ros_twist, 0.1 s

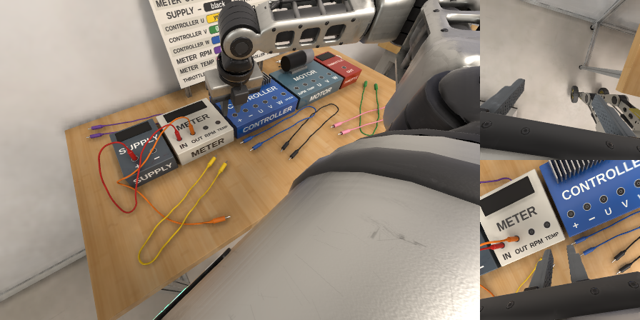R 403 -303 147, 27 -11 -96, -36 -93 1, 24. L 294 429 216, 20 -3 -98, -15 -99 0, 110. Base. Head -43 54. Camera 93 -49 479, 43 -39 -81, -68 -74 0

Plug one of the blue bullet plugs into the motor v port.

right_twist: {linear: {x: -0.039, y: -0.056, z: -0.033}, angular: {x: 0.20, y: 0.41, z: -0.60}}
right_gripper: {position: 0.024}
left_twist: {linear: {x: 0.000, y: 0.000, z: 0.000}, angular: {x: 0.00, y: 0.00, z: 0.00}}
left_gripper: {position: 0.110}
cmd_vel: {linear: {x: 0.000, y: 0.000}, angular: {z: 0.00}}
head: {pan: 0.00, tilt: 0.00}
